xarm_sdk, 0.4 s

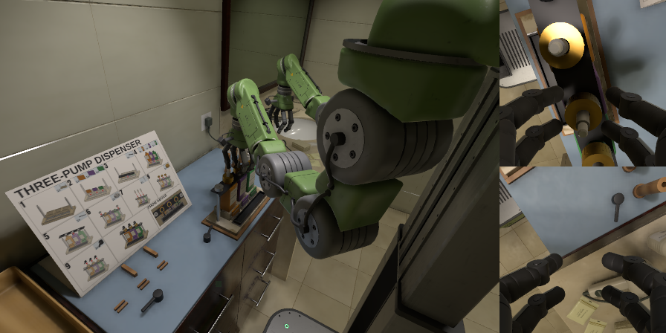R 442 -447 228, 1 1 -100, 88 -47 0, 36, tips 19 -26 147, 18 26 146, -18 27 146, -18 -26 147. L 449 -121 187, 0 1 -100, 96 -30 0, 39, tips 19 29 147, 18 -26 146, -18 -28 147, -18 27 147. Base. Camera 94 528 650, 37 -77 -52, -88 -48 8
right.set_servo_cartesian([442.0, -447.3, 227.9, 179.8, -0.7, 62.2])
right.set_gripper_position(245)
right.move_thumb(18.5, -26.2, 146.6)
right.move_index(18.4, 26.2, 146.2)
right.move_middle(-18.4, 26.5, 146.3)
right.move_ring(-18.4, -26.5, 146.5)
left.set_servo_cartesian([449.3, -120.8, 187.5, -179.8, -0.3, 72.8])
left.set_gripper_position(261)
left.move_thumb(19.1, 28.9, 146.8)
left.move_index(18.4, -25.8, 146.3)
left.move_middle(-18.4, -27.9, 146.6)
left.move_ring(-18.4, 27.2, 146.5)
base.move(0.0, 0.0, 0.0)

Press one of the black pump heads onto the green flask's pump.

right.set_servo_cartesian([441.7, -448.7, 227.4, 179.8, -0.7, 62.2])
right.set_gripper_position(247)
right.move_index(18.4, 26.1, 146.2)
right.move_middle(-18.4, 26.7, 146.1)
right.move_ring(-18.4, -26.2, 146.4)
left.set_servo_cartesian([449.1, -121.3, 208.7, -179.8, -0.4, 72.6])
left.set_gripper_position(250)
left.move_thumb(18.5, 26.4, 146.9)
left.move_index(18.4, -26.0, 146.2)
left.move_middle(-18.4, -25.8, 146.7)
left.move_ring(-18.4, 26.5, 146.6)
base.move(0.1, -0.1, 0.0)
